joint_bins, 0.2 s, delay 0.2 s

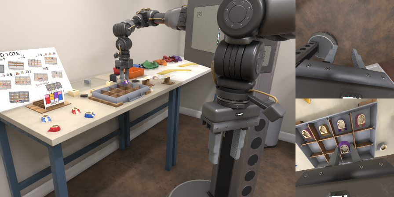R joints 103 78 -120 122 -74 -7 8, 350 -486 93, 0 -1 -100, -82 -57 0, 31. L joints 113 73 -119 133 -80 0 58, 349 434 152, 0 0 -100, 100 -1 0, 46. Torso joints 751. Base. Camera 646 765 425, -32 -89 -33, -94 33 1

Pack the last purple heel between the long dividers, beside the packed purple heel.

128 128 128 128 128 128 128 59 128 128 128 128 128 128 128 106 128 128 128 128
